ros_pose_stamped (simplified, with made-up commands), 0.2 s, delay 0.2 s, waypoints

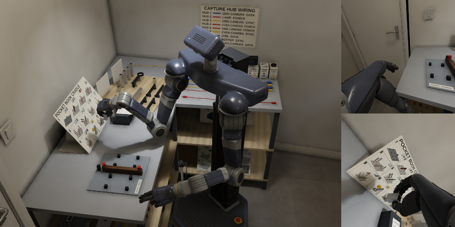R 437 -406 203, -16 -44 -88, 67 -71 23, 15, tips 14 32 124, 23 62 125, 6 62 125, -11 43 56, -22 42 51. L 502 175 117, 15 -58 -80, -95 15 -28, 96, tips 15 12 123, 23 -106 124, 6 -106 125, -10 -40 66, -21 -39 60. Base. Camera 925 1011 1260, -44 -67 -60, -82 57 -5
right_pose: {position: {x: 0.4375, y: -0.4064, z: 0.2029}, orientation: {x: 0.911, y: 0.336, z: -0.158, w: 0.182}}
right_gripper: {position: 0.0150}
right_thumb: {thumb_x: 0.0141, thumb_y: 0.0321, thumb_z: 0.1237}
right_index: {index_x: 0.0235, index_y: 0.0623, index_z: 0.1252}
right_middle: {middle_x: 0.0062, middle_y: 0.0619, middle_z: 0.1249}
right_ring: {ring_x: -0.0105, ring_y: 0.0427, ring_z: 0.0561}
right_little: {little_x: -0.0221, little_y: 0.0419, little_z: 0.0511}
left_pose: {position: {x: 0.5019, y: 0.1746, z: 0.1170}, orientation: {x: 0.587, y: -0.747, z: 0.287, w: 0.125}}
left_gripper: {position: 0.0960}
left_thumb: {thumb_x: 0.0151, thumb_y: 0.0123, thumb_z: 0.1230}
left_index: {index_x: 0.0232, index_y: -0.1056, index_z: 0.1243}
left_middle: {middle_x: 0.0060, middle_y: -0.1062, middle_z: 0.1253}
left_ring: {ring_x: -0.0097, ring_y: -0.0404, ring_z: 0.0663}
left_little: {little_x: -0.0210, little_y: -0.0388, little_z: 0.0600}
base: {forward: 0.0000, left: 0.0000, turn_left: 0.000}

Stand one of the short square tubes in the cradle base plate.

right_pose: {position: {x: 0.4598, y: -0.3611, z: 0.1906}, orientation: {x: 0.918, y: 0.316, z: -0.162, w: 0.179}}
right_gripper: {position: 0.0005}
right_thumb: {thumb_x: 0.0151, thumb_y: 0.0472, thumb_z: 0.1188}
right_index: {index_x: 0.0226, index_y: 0.0555, index_z: 0.1228}
right_middle: {middle_x: 0.0054, middle_y: 0.0533, middle_z: 0.1212}
right_ring: {ring_x: -0.0098, ring_y: 0.0422, ring_z: 0.0559}
right_little: {little_x: -0.0216, little_y: 0.0419, little_z: 0.0510}
left_pose: {position: {x: 0.5018, y: 0.1735, z: 0.1172}, orientation: {x: 0.587, y: -0.747, z: 0.287, w: 0.125}}
left_thumb: {thumb_x: 0.0150, thumb_y: 0.0120, thumb_z: 0.1231}
left_index: {index_x: 0.0226, index_y: -0.1057, index_z: 0.1242}
left_middle: {middle_x: 0.0055, middle_y: -0.1062, middle_z: 0.1253}
left_ring: {ring_x: -0.0098, ring_y: -0.0406, ring_z: 0.0662}
left_little: {little_x: -0.0214, little_y: -0.0390, little_z: 0.0606}
base: {forward: 0.0001, left: 0.0000, turn_left: 0.000}
